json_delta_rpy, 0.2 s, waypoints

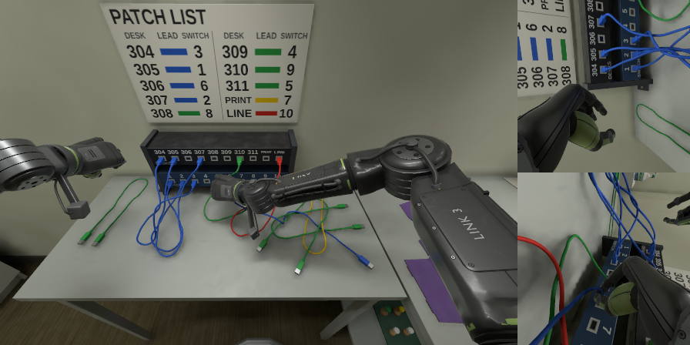R 552 105 879, 81 1 -58, -2 100 0, 0, tips 17 39 124, 17 50 125, 6 44 67, -10 42 59, -22 41 54. L 494 407 1012, 44 55 -71, -78 62 0, 16, tips 15 -25 124, 15 -68 125, 6 -44 74, -10 -40 66, -22 -39 59. Base. Head 0 42. Camera 102 2 1349, 75 0 -66, 0 -100 0

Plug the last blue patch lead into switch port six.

{"right": {"position": {"x": 12.8, "y": -3.1, "z": 4.6}, "rotation": {"roll": 0.0, "pitch": -1.0, "yaw": -0.4}, "thumb": {"thumb_x": 1.4, "thumb_y": 27.1, "thumb_z": -12.1}, "index": {"index_x": 4.5, "index_y": -25.0, "index_z": -14.0}, "middle": {"middle_x": 0.0, "middle_y": 0.0, "middle_z": -0.2}, "ring": {"ring_x": 0.0, "ring_y": 0.1, "ring_z": -1.1}, "little": {"little_x": 0.3, "little_y": -0.1, "little_z": -0.2}}, "left": {"position": {"x": 0.7, "y": 0.2, "z": -0.5}, "rotation": {"roll": 0.0, "pitch": 0.1, "yaw": 0.0}, "thumb": {"thumb_x": -0.1, "thumb_y": -0.1, "thumb_z": 0.0}, "index": {"index_x": -0.7, "index_y": 0.0, "index_z": -0.2}, "middle": {"middle_x": -0.1, "middle_y": -0.2, "middle_z": -0.3}, "ring": {"ring_x": -0.1, "ring_y": 0.0, "ring_z": 0.2}, "little": {"little_x": 0.3, "little_y": 0.0, "little_z": 0.0}}, "base": {"forward": 0.2, "left": 0.0, "turn_left": 0.0}}
